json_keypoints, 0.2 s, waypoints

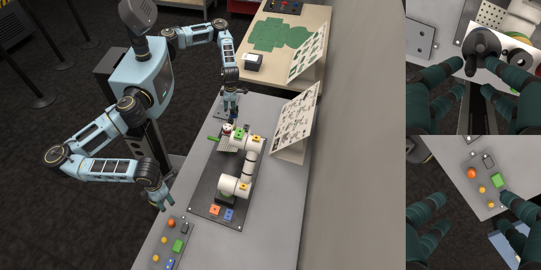R 219 -460 1075, 0 0 -100, 76 -64 0, 58, tips 18 -37 131, 19 37 131, -19 37 131, -19 -37 131. L 393 117 1003, -1 1 -100, 19 -98 -1, 22, tips 19 19 131, 19 -19 131, -19 -16 131, -19 17 130. Base. Camera 486 -735 1896, -17 58 -80, 98 21 -6
{"right": {"points": [219.0, -460.8, 1195.0, 189.6, -435.1, 1074.9, 249.3, -485.4, 1075.0], "thumb": [18.5, -37.2, 130.7], "index": [18.6, 37.0, 130.6], "middle": [-18.6, 37.3, 130.5], "ring": [-18.6, -37.1, 130.6]}, "left": {"points": [394.0, 116.5, 1122.7, 396.9, 96.7, 1002.6, 388.9, 137.9, 1002.9], "thumb": [18.7, 19.3, 130.8], "index": [18.6, -18.9, 130.6], "middle": [-18.6, -16.4, 130.6], "ring": [-18.6, 16.8, 130.4]}, "base": [0.0, 0.0, 0.000]}

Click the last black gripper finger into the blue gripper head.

{"right": {"points": [220.0, -460.6, 1194.5, 190.1, -435.2, 1074.6, 249.7, -485.5, 1074.5], "thumb": [18.5, -37.7, 130.7], "index": [18.6, 37.1, 130.6], "middle": [-18.6, 38.2, 130.6], "ring": [-18.6, -37.7, 130.6]}, "left": {"points": [394.1, 116.7, 1122.5, 396.8, 97.8, 1002.4, 389.1, 137.1, 1002.7], "thumb": [18.7, 17.7, 131.0], "index": [18.6, -19.4, 130.5], "middle": [-18.6, -17.3, 130.9], "ring": [-18.6, 18.4, 131.1]}, "base": [-0.1, 0.0, 0.000]}
